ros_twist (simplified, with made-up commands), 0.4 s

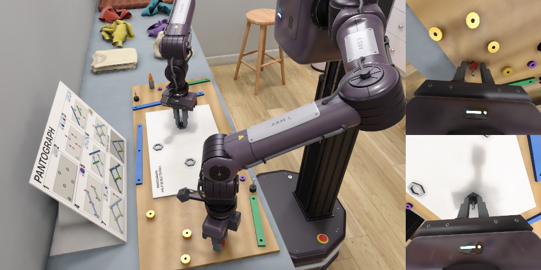R 467 -36 821, 0 0 -100, 87 -50 0, 18. L 435 456 810, 0 0 -100, -54 -84 1, 33. Base. Camera 540 924 1541, -12 -77 -63, -98 18 -3

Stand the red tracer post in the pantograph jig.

right_twist: {linear: {x: 0.000, y: 0.000, z: 0.000}, angular: {x: 0.00, y: 0.00, z: 0.00}}
right_gripper: {position: 0.033}
left_twist: {linear: {x: 0.000, y: 0.000, z: 0.000}, angular: {x: 0.00, y: 0.00, z: 0.00}}
left_gripper: {position: 0.000}
cmd_vel: {linear: {x: 0.000, y: 0.000}, angular: {z: 0.000}}
